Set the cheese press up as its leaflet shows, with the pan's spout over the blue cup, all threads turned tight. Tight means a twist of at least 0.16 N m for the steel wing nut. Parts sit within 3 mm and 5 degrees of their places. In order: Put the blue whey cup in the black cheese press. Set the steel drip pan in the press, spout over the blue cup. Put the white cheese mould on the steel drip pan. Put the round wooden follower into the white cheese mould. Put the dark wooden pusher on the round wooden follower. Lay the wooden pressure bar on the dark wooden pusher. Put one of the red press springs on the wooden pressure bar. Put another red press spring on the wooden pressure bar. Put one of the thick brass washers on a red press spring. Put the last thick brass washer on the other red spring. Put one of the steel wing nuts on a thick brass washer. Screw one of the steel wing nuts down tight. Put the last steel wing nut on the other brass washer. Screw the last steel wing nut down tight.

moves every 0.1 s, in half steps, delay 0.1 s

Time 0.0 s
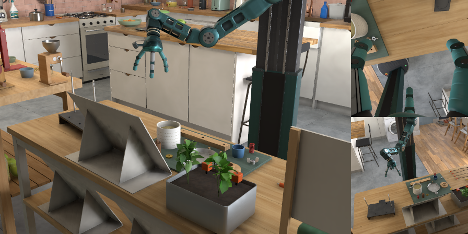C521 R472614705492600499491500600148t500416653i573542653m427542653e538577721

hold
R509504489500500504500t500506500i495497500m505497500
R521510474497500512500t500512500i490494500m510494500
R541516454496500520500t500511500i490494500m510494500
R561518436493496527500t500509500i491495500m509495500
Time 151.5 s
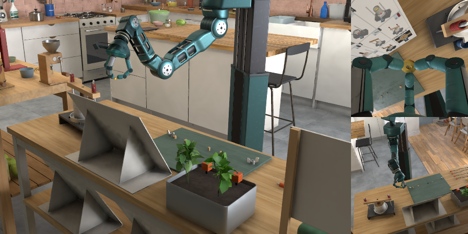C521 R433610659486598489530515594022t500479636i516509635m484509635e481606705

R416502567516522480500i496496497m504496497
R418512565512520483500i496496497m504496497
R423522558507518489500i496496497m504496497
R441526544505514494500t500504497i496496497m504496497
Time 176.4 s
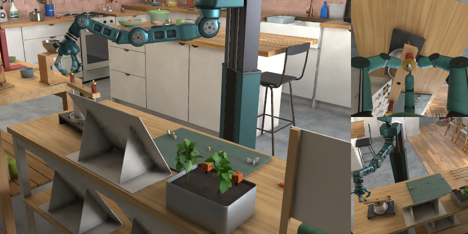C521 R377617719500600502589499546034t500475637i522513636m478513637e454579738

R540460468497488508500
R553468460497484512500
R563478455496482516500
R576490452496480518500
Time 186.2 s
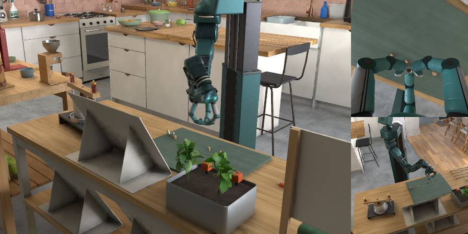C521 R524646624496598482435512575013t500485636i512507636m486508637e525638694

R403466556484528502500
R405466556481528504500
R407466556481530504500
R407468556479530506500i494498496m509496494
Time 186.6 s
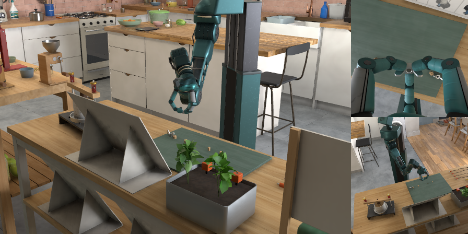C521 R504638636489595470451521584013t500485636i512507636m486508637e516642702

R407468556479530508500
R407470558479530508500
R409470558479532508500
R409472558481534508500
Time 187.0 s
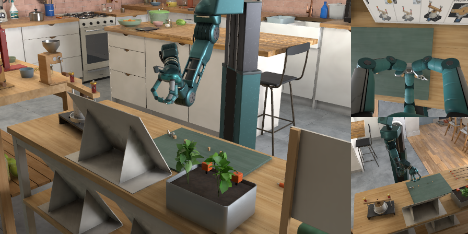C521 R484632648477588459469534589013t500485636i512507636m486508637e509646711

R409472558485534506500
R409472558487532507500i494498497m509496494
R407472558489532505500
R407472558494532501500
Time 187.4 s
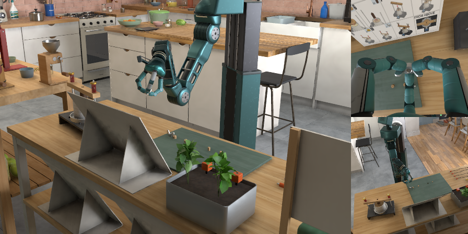C521 R464626660464583457489542590013t500485636i512507636m486508637e502646718

R407472560498532498500
R407476560501534494500
R409476558505532491500
R407476558510532487500
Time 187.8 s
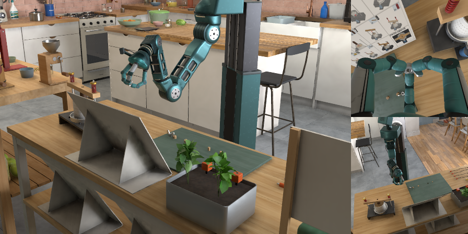C521 R445620673458584466512542590013t500485636i512507636m486508637e490641721

R407476560512530483500
R407478560512530479500
R409480558513530477500i494498497m509496494
R409482558513528477500i494498497m509496494
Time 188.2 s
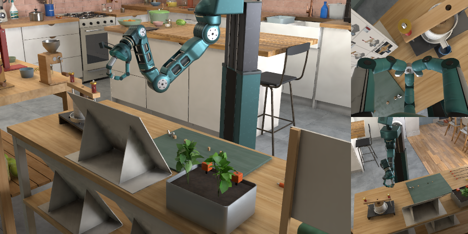C521 R425616686466592483537530588013t500485636i512507636m486508637e476628724

R407484560511526477500i494498497m509496494
R405484562511526477500i494498497m509496494
R405488562511526477500i494498497m509496494
R405490562508526479500i494498497m509496494
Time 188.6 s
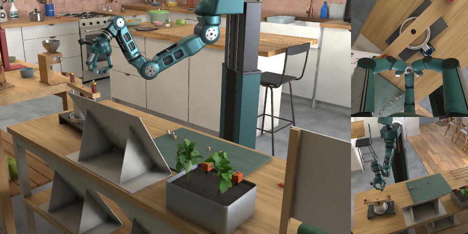C521 R406613700482598495557514581013t500485636i512507636m486508637e464612729

R405494562506524483500i494498497m509496494
R405496562506522487500i494498497m509496494
R411500558503518490500i494498497m509496494
R418504553503516494500i494498497m509496494
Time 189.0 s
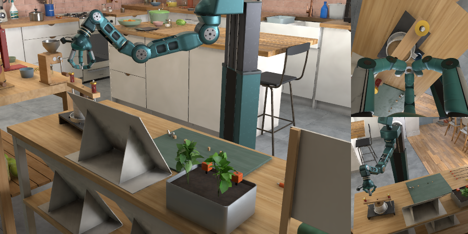C521 R387613713494600501571503571013t500485636i512507636m486508637e456593736

R435510541500512498500i494498497m509496494
R453512529500508502500i494498497m509496494
R472510515i494498497m509496494
Ri494499497m509497494
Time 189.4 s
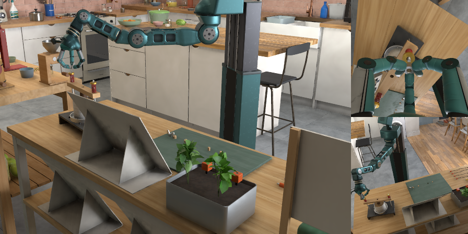C521 R377615720496600502575501566013t500485636i512507636m486508637e453580740

R496500498500502502500i494499497m509497494
Ri494499497m509497494
Ri494499496m509497494
Ri494499496m509497494
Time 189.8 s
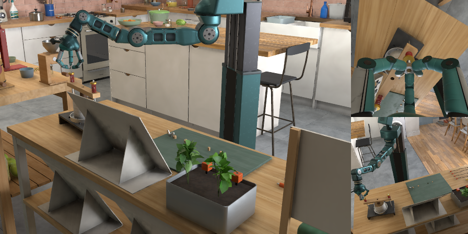C521 R376615720495600502576502565013t500485636i512507636m486508637e454580740

R500504500498498498500i494499497m509497494
R500508500495500493500i494499497m509497494
R500510500495500493500i494499497m509497494
R500510500496500496500i494499497m509497494
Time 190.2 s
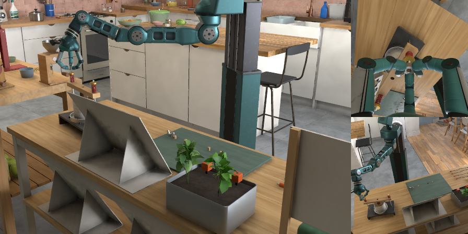C521 R376616720499600499576501565013t500485636i512507636m486508636e453576741

R500510500i494499497m509497494
R500508500i494499497m510497494
R500510500i494499497m510497494
R500510500i494499497m510497494
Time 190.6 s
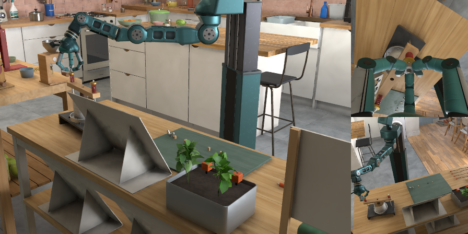C521 R376618720500600499576501565013t500485636i512507636m486508637e453577741

R500508500i494499497m510497494
R500500500i494499497m510497494
Ri494499497m510497494
Ri494499497m510497494
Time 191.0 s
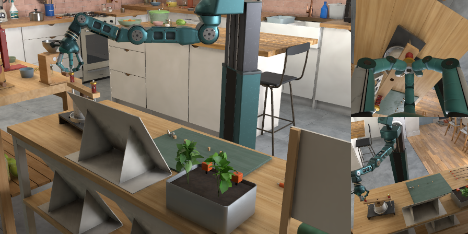C521 R376619720500600499576501565013t500485636i512507636m486508636e453577741

Ri494499497m510497494
Ri494499497m510497494
Ri494499497m510497494
Rt500502499i496499498m506498497
Rt500501500i499500500m501500500
Rt500499500i501500500m499500500
Rt500498500i502501500m499501500
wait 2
Rt500496500i504502500m497502500
Rt500495500
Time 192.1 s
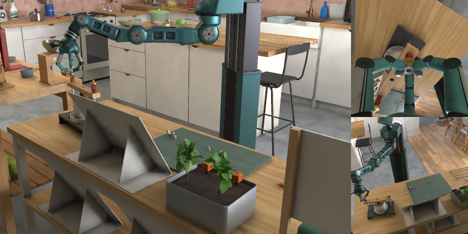C521 R376619720500600499576501565018t500483636i514508636m485509637e453577741

hold
Rt500499500i502501500
R498500500498500502500t500498500i504502500m497502499
R498500502496500504500
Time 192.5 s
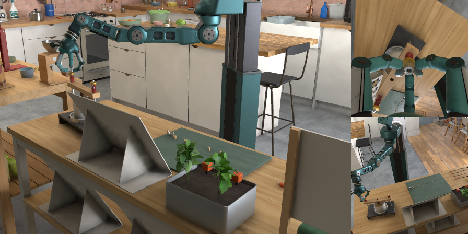C521 R376619720500600499576501565026t500478636i518510636m482511637e453578741

R497500508493500509500t500496500i504502500m496502499
R497502512488500515500t500496500i504502500m497502500
R496504516484500518500t500496500i504502500m497502500
R498504520482500520500t500496500i504502500m496502500
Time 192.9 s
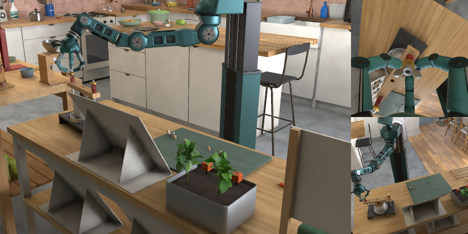C521 R375619721491599492575512565035t500474636i522513636m478513636e454592745

R502504522481500522500t500497500i503502500
R506506521479500522500t500495501i504503501m495503501
R510504519479500522500t500497500i503502500m497502500
R514502518482500520500t500495504i505503504m495503504
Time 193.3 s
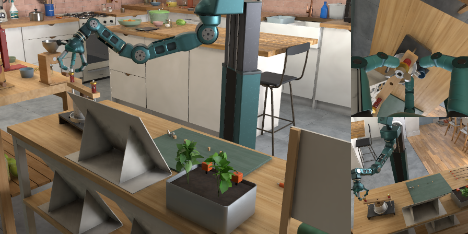C521 R375619725475595479572533562045t500469637i526515637m474515636e458608751

R514498516486500517500t500496505i505503506m495503506
R513496511491500511500t500495506i505503507m495503507
R509498507493500507500t500497504m497502505
hold
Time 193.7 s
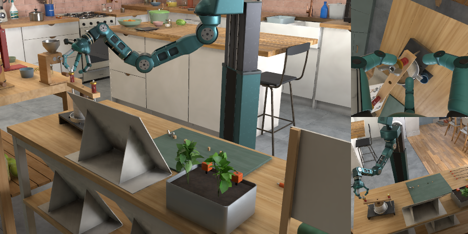C521 R378619728465589470567546558058t500464642i532519643m467519643e462617755

R502500500t500499501
hold
hold
R519500508t500499501
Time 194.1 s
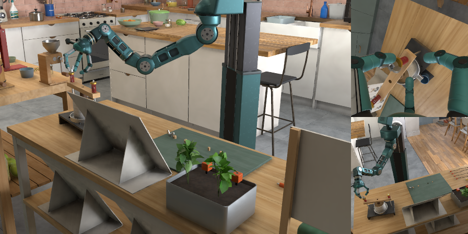C521 R378619728464588469567547557059t500463644i533519644m467519644e462617755

R541500513
R549502497
R539500474
R517500454t500502499
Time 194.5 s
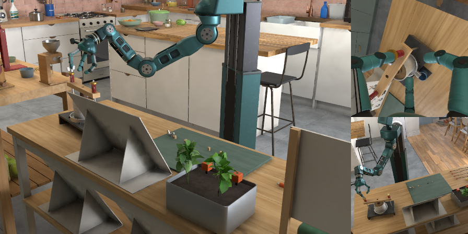C521 R386619728464588469567547557061t500460645i533519644m467519644e466623754

R496500447
R470500460
R454502483
R452502513502500500500t500496501
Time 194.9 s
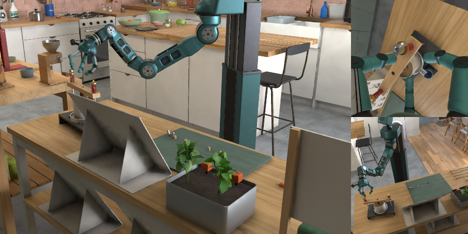C521 R384619721464588469567547557058t500465643i533519644m467519644e464620750

R466502538t500496501
R494500552t500496501
R523500547
R542498525t500501500
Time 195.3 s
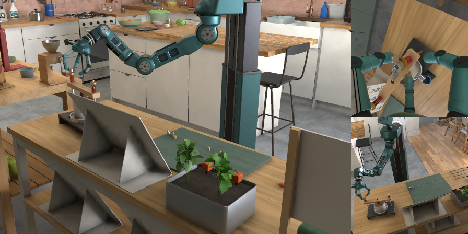C521 R379619727464588470567547558062t500458645i533519644m467519644e463619755

R548500499
R537500472t500505499
R522500448t500505499
R494500445t500504499
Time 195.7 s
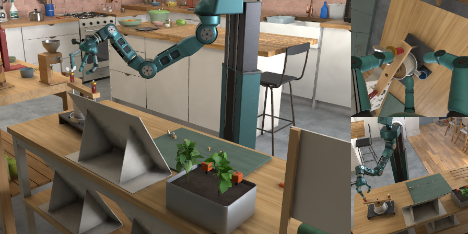C521 R386619727464588470568547557061t500460645i533519644m467519644e466623753

R469502456t500501500
R453502487
R452502517t500496501
R471502541t500496501
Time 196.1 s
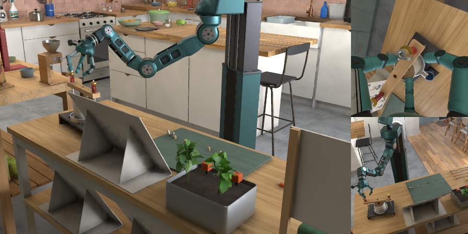C521 R381619721465589470567546558057t500465643i533519644m467519644e463618751

R496500552t500496501
R525500543
R543498525
R547500493t500503499
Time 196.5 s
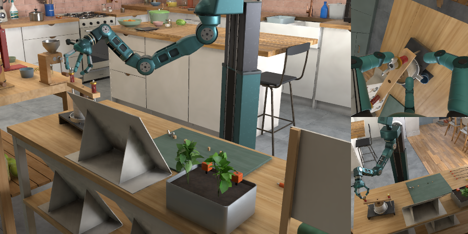C521 R381620729464588470567547558063t500458645i533519644m467519644e464621755

R540500468t500504499
R516500449t500504499
R490500447
R464500464
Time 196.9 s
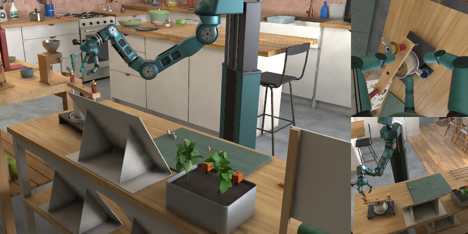C521 R387619724464588470568547557058t500464644i533519644m467519644e466623751

R451502488
R456502519t500496502
R471502543t500496502
R500500550t500497501
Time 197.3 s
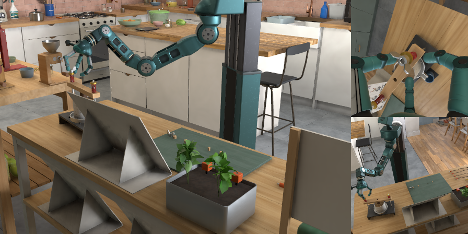C521 R379620723465589470567546558059t500463645i533519644m467519644e463617752

R527498543t500499500
R544498519
R549500493
R536500466t500505498
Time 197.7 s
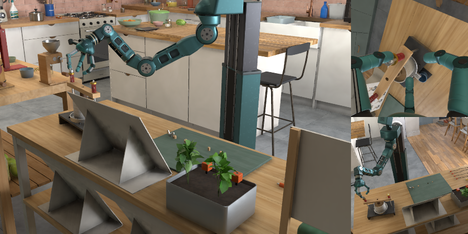C521 R384620730464588470567547557063t500458646i533519644m467519644e466623755

R516500447
R486500446t500503498
R462500464
R453502493t500498501
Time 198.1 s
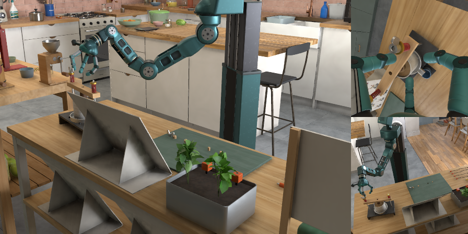C521 R385620721464588470567547557057t500466642i533519644m467519644e465621750

R455502521t500496502
R475502543t500496502
R498500552
R517500542
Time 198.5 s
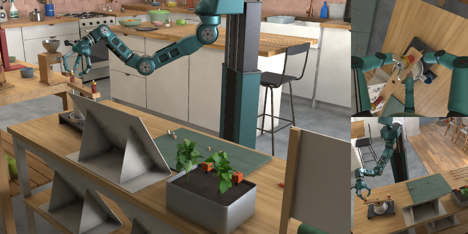C521 R378620725465589470567546558061t500460645i533519644m467519644e463618754

R525500525t500502499
R525498509t500503499
R520498500t500505498
R514500498t500508497
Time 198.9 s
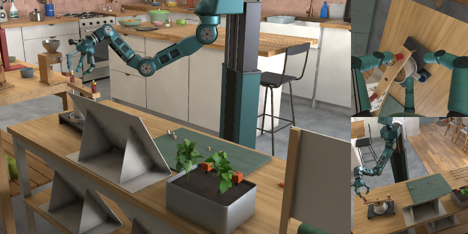C521 R382620730464588470567547557064t500456646i533519644m467519644e465621756

Rt500509497
R510498497t500511497
Rt500512496
Rt500513496
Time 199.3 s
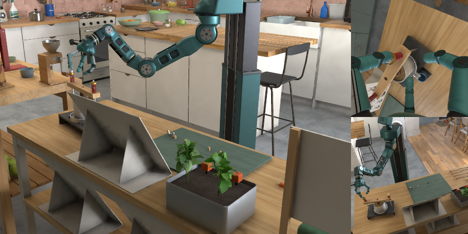C521 R382620730464588470568547557064t500456646i533519644m467519644e465621756

Rt500513496
Rt500513496
R514498500t500514496
R516498500t500514496
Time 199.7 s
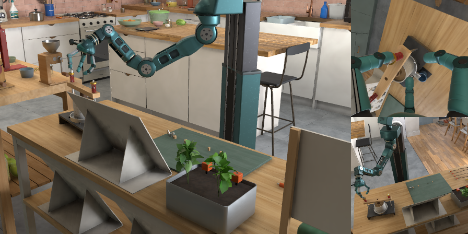C521 R382620730464589470568547557062t500458645i533519644m467519644e465621756

Rt500515495
hold
Rt500516495
hold
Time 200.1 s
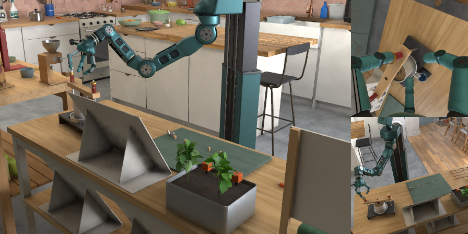C521 R383620730464589470568547557062t500458645i533519644m467519644e465621756

Rt500517494
hold
R512500499
R504500498500498500500t500517493
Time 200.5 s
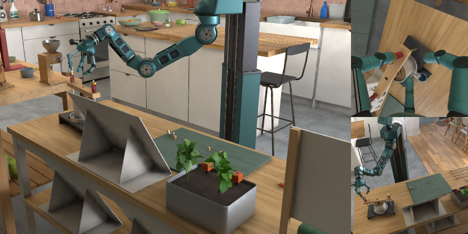C521 R382620730464589470568547557061t500460645i533519644m467519644e465621756

R496500500500500500500
R496498500t500515494
hold
Rt500507497
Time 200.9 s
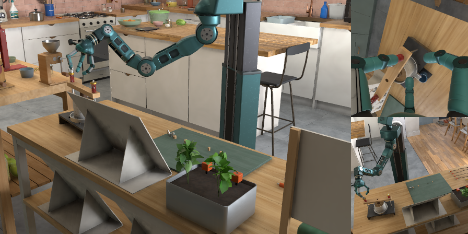C521 R381620730464589471569546556055t500469642i533519644m467519644e464620755

Rt500505498
Rt500503498
R506492499t500501499
R506482499t500500499e502486500
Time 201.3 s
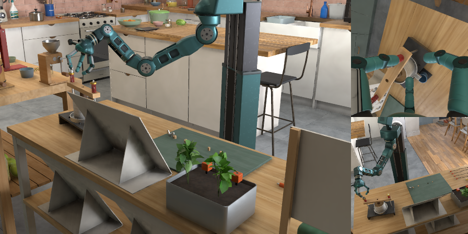C521 R381620730464589471568546556055t500469642i533519644m467519644e464620755

R506470499t500500499e502472500
R506458499t500499500e502462500
R504452498t500496501e498456500
R500444498t500494502e496450500
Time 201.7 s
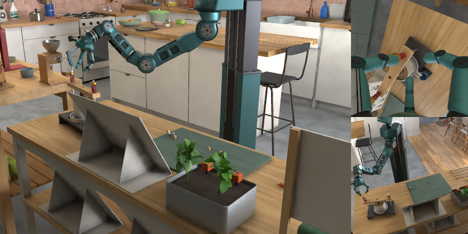C521 R382613730464589470568546557056t500468642i533519644m467519644e464612755

R498448500t500494502e496450500
R498454500e498454500
R500456500e500456500
R500454500e500456500
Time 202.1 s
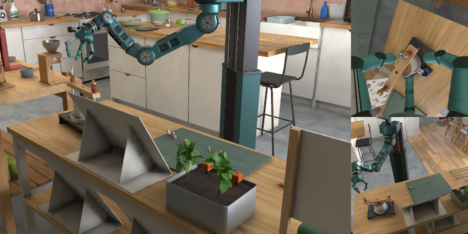C521 R381603730464589470568546557060t500462644i533519644m467519644e463602755

R500458500e500458500
R500460500e500460500
R500460500e500460500
R500462500e500460500
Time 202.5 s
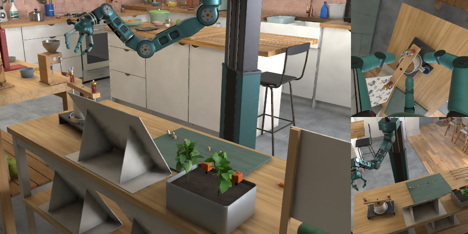C521 R381594730464589470568547557060t500462644i533519644m467519644e463594755

R500460500e500460500
R500462498e500460500
R500456498e500458500
R500458500e500458500
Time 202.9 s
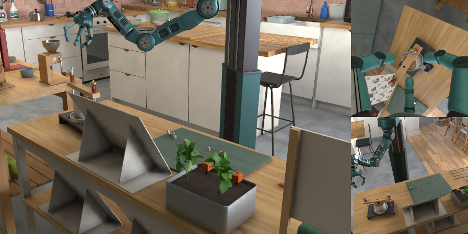C521 R381585730464589470568547557060t500462644i533519644m467519644e463585755

R500458500e500458500
R502460500e502460500
R502456500e500458500
R500458500e500458500
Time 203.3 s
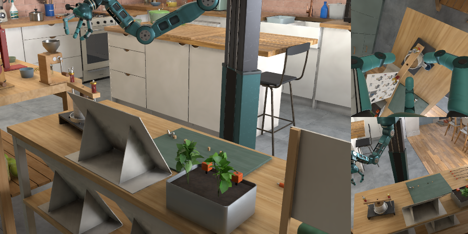C521 R382576730464589470568547557060t500462644i533519644m467519644e464576755

R500466500e502462500
R500476500e504470500
R500488500
hold
